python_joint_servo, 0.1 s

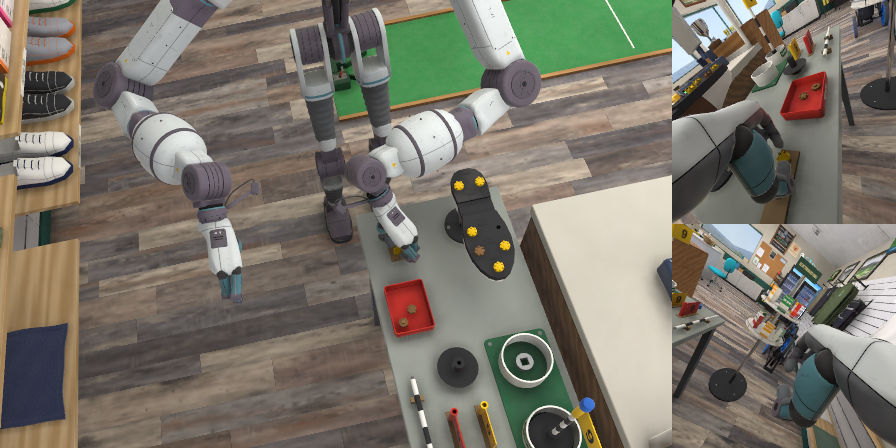R joints 16 53 -9 118 19 -56 39, 664 -415 992, 37 -7 -93, 93 -7 37, 13, tips 24 35 134, 26 82 136, 9 54 93. L joints 50 22 -76 103 4 -102 102, 573 -17 778, 4 2 -100, -85 -53 -4, 13, tips 24 -35 133, 26 -82 136, 9 -54 93. Torso joints 547. Base. Camera 1260 -233 2255, -48 5 -88, 25 97 -8
right.servo_j([0.273, 0.926, -0.151, 2.064, 0.337, -0.976, 0.685])
right.gripper.move(0.013)
right.move_thumb(0.024, 0.035, 0.134)
right.move_index(0.026, 0.082, 0.136)
right.move_middle(0.009, 0.054, 0.093)
left.servo_j([0.875, 0.378, -1.329, 1.799, 0.066, -1.772, 1.774])
left.gripper.move(0.013)
left.move_thumb(0.024, -0.035, 0.133)
left.move_index(0.026, -0.082, 0.136)
left.move_middle(0.009, -0.054, 0.093)
torso.move(0.547)
base.move(0.000, 0.000, 0.000)

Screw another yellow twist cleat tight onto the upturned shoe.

right.move_index(0.025, 0.081, 0.136)
right.move_middle(0.009, 0.054, 0.092)
left.servo_j([0.875, 0.378, -1.329, 1.800, 0.064, -1.772, 1.774])
left.gripper.move(0.012)
left.move_thumb(0.024, -0.036, 0.133)
left.move_index(0.026, -0.080, 0.135)
left.move_middle(0.009, -0.054, 0.092)
